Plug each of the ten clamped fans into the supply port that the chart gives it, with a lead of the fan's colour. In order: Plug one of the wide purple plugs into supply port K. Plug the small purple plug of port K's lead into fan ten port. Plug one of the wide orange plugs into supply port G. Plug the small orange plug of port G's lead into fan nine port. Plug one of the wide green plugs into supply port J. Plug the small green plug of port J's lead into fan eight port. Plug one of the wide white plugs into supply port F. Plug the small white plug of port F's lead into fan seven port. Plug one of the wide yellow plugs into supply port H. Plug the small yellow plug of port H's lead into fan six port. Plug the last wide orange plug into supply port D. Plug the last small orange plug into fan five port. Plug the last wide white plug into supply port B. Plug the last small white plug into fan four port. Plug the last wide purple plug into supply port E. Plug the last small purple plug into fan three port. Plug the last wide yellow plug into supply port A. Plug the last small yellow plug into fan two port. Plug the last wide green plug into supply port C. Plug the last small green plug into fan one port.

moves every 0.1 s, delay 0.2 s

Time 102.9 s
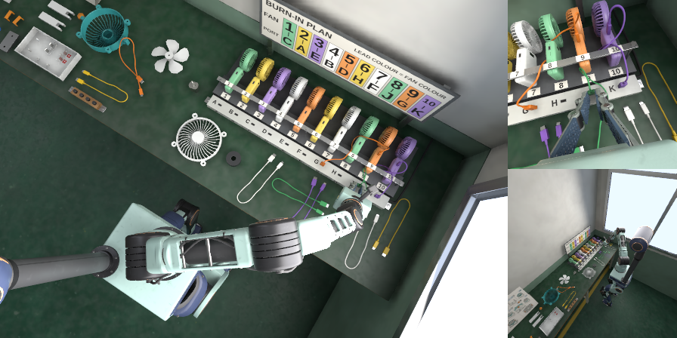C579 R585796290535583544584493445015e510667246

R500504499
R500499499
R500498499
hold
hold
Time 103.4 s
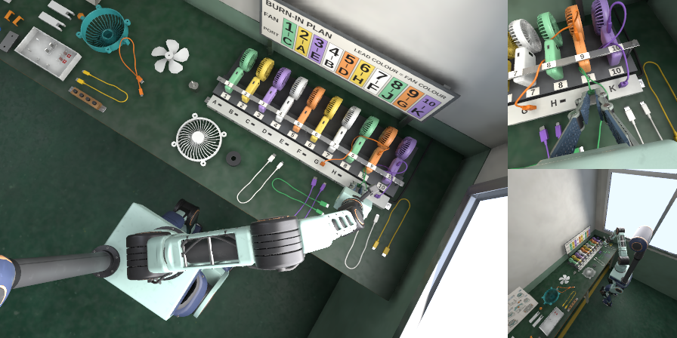C579 R585796290534583543584494445015e510667248

R500498499500501500534
hold
hold
hold
R500500500
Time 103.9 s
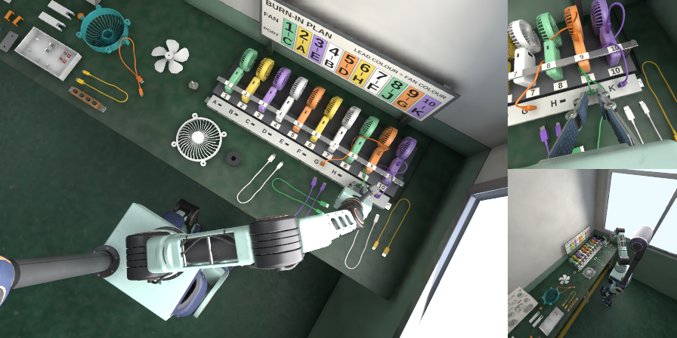C579 R585796290535583543583494445035e509667248

hold
R498492498
R495478494
R488469486498500504500
R478468477494502511500
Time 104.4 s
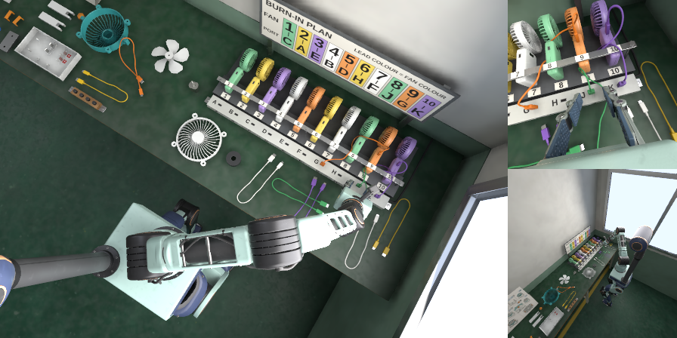C579 R584791289535583543583494444049e507663248

R471477471489504520500
R465491466483505528500
R465500464477504532500
R469503469473501530500e510533546
R476503476469499527500
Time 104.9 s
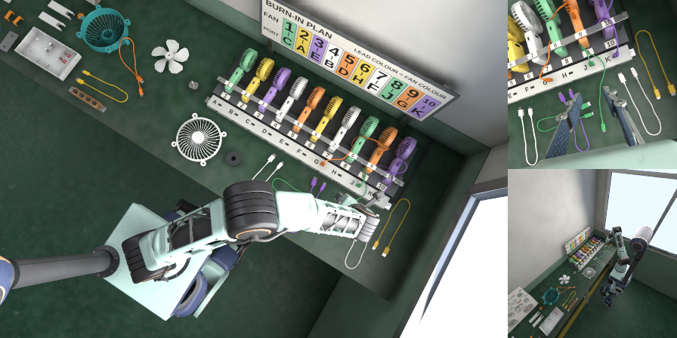C579 R569781273502598520579511439049e499658266

R481502483465498524500
R485501488464497521500
R485501489463497521500
R487507490466498519500
R491517491473499516500
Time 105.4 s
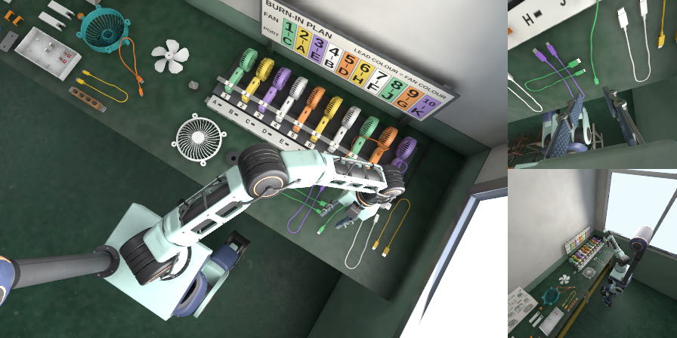C579 R559781264461584462576506436049e506686286

R495522492482500511500
R498522494491500506500
R500516497
R500510499
hold
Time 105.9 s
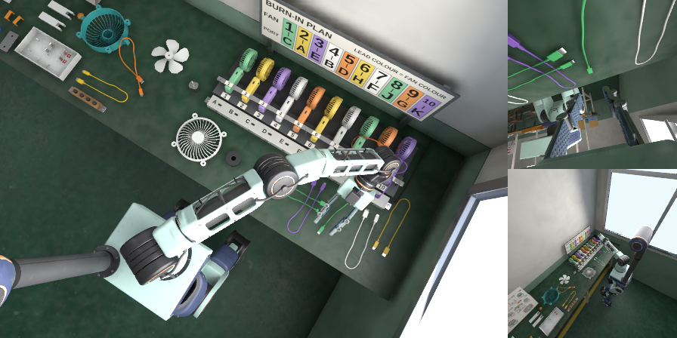C579 R557790260449562440576500435049e513713286

R500502500
hold
hold
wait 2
R502514498499500500481
R504528497
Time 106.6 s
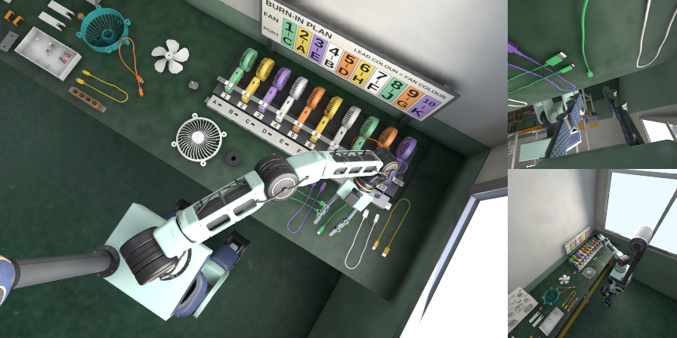C579 R557792260449562440576500435049e513714286

R503529497
R501521498
R500513499
R501507500
hold
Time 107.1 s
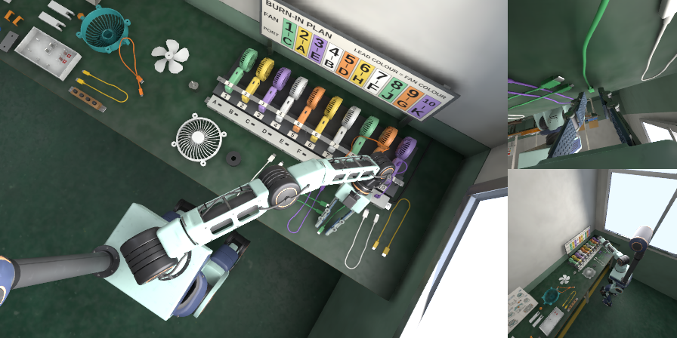C579 R558803259449561440576500435030e515726281

hold
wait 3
R500500500500500500470
hold
hold
hold
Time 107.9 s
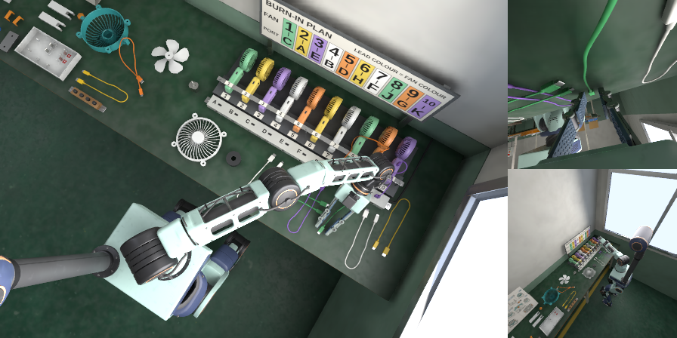C579 R558804259449562440576500435027e515727281

hold
hold
hold
hold
R500492500
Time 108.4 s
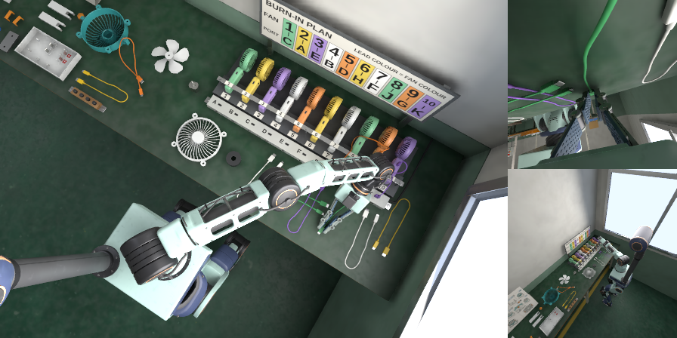C579 R558804259449562440576500435011e515727281

R500477500
R501462503502502498500
R502454506504505496500
R504448513508510493500e496452503
R506446522512516489500
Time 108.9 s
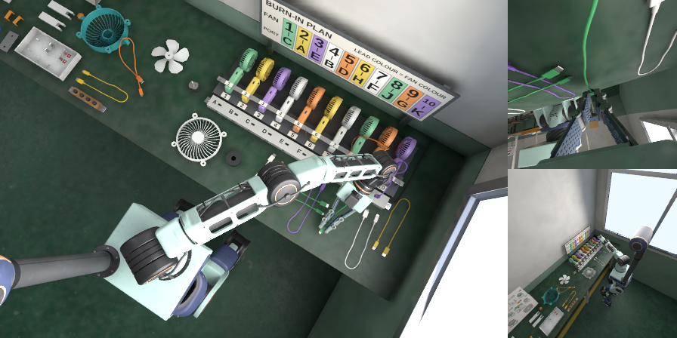C579 R558793260449564442575500434011e514712284

R509445529514521484500
R510446532515524481500
R512444535514525478500
R512444536513526476500
R511445536510525475500
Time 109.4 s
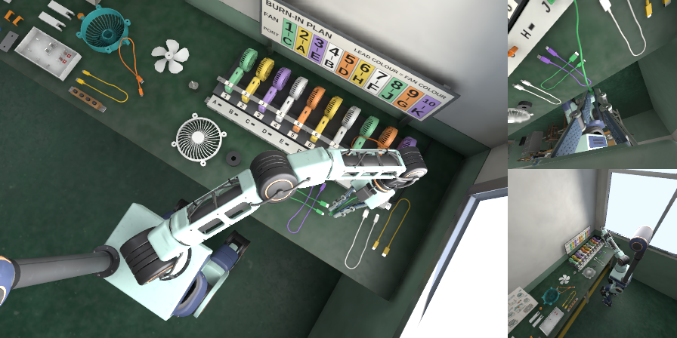C579 R563764274457587477547500412011e506679281

R512444535508525474500
R513448537505526473500e448456510
R516455539502527472500e447469517
R520471542498526473500e455487526
R525489546495526472500e464506538
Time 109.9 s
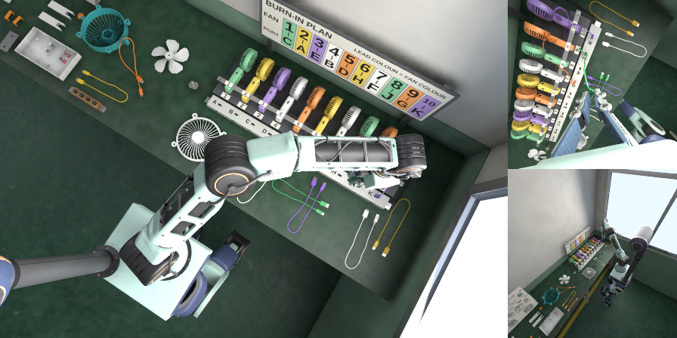C579 R570735294500600502501502400011e480653285

R529509550493524473500e475528550
R531525550491521476500e488550556
R527537544490517480500
R521545537491514484500
R511548529494509489500
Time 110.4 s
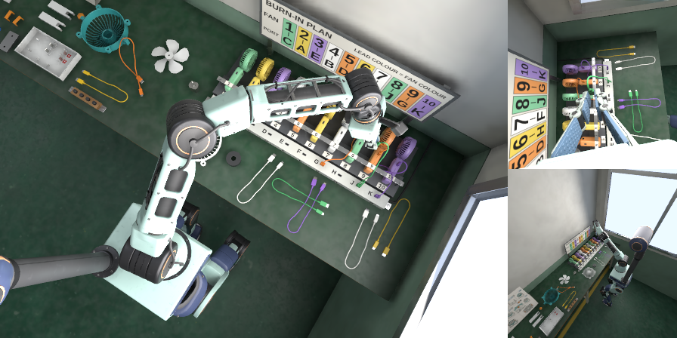C579 R584736318542589482458501409011e470671309

R503550520496505494500
R497550512498503497500
R493548508
R492544505
R493541504
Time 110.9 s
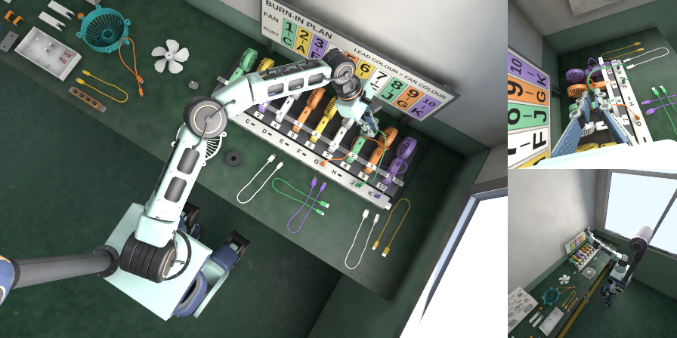C579 R587761330551579467446500416011e471693319

R496534502
R498526501
R499517500
R500510500
R500505500
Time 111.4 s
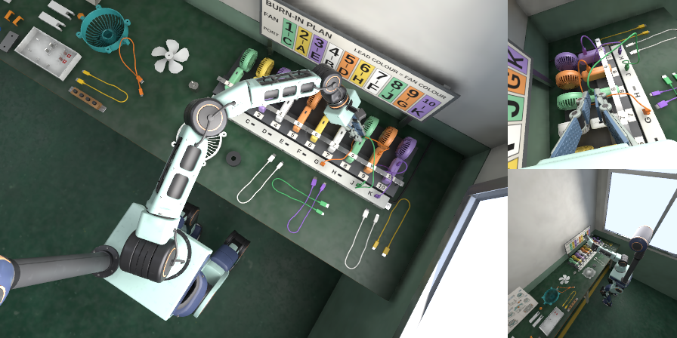C579 R584779332551579467446500416011e470701321

R500503500
hold
hold
R500500500
hold
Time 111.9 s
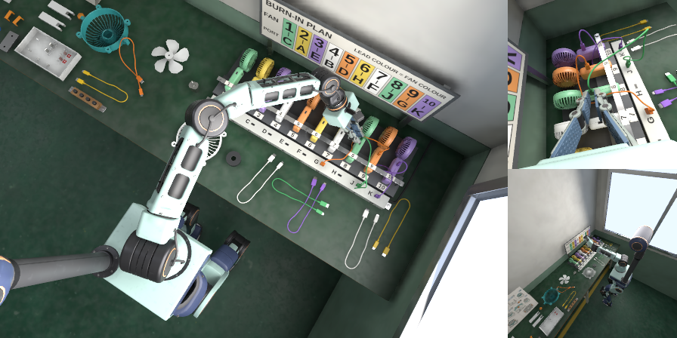C579 R585781332551580468446500416011e471702322

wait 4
R501502498500500498500
R502505497499500497500
R503506496
R504505497
R502504498
R500505499
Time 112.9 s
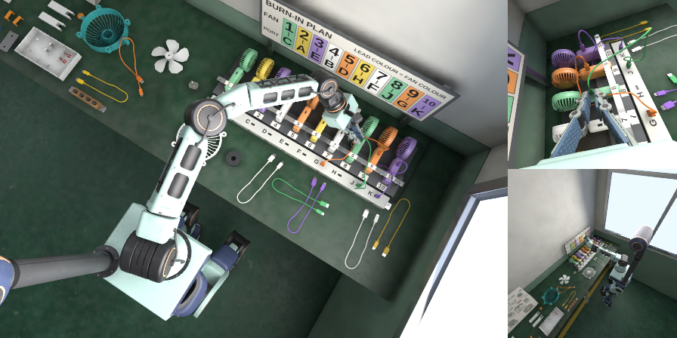C579 R585783331554578467446501416011e470704322

R500507499
R500511499
R500513499e499510501
R501515499e500509500
hold
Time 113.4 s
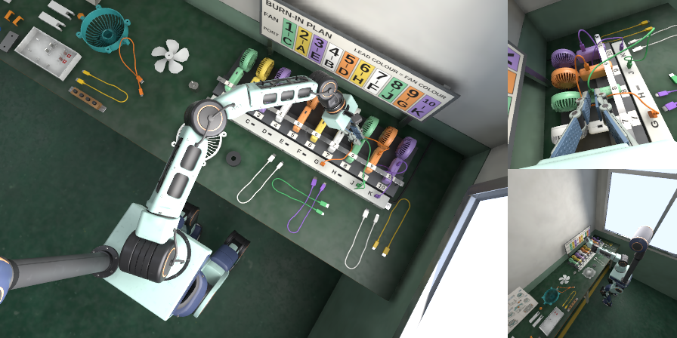C579 R585784331554577467446501416011e469705323

R500510500
R501505499
R501500499
R501499499
hold
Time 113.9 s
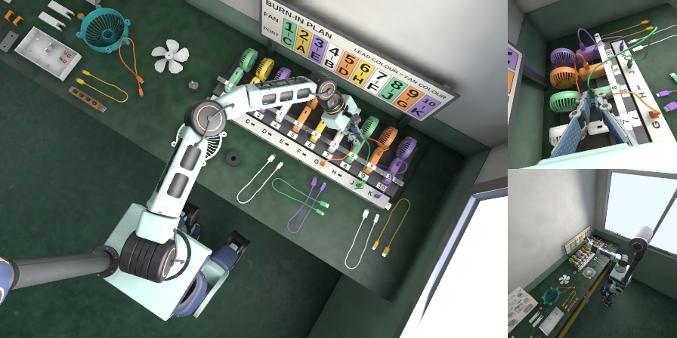C579 R586785331554577467446501416011e470706322

hold
R500499499500500499519
hold
R500499499500500500500
R500500501
